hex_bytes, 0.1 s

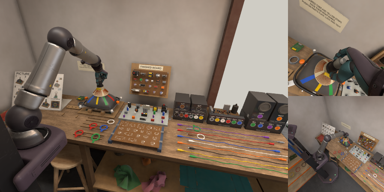R -335 468 1109, -14 99 3, 19 0 98, 47, tips 15 15 123, 23 77 125, 6 77 124, -10 42 58, -22 41 52. Base. Camera 708, 1 46 89, 100 -3 0

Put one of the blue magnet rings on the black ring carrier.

81A7FF7538008008007588008168038008008008017E88018017FD8157FF7FE814800800800
